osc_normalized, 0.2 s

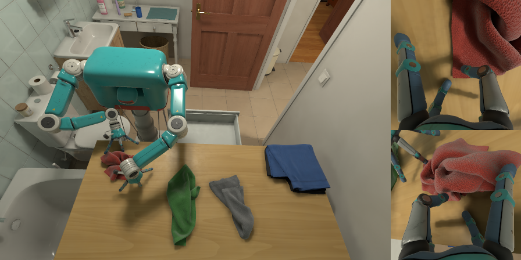R 354 -28 877, 66 25 -70, -58 -41 -70, 40, tips 0 -27 123, 92 0 112, 0 26 123, -92 0 112. L 529 87 857, -10 -9 -99, -75 -64 13, 30, tips 0 22 123, 93 0 111, 0 -22 123, -96 0 108. Base. Camera 883 376 1881, -57 2 -82, -3 100 4

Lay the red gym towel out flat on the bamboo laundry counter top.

[0.000, 0.000, 0.000, 0.000, 0.000, 0.000, 0.37, 0.000, 0.000, 0.000, 0.000, 0.000, 0.000, 0.000, 0.000, 0.000, 0.000, 0.000, 0.000, -0.001, 0.000, -0.020, 0.000, 0.000, 0.000, 0.52, 0.000, 0.000, 0.000, 0.000, 0.000, 0.000, 0.000, 0.000, 0.000, 0.000, 0.000, 0.000, 0.000, 0.000, 0.000]
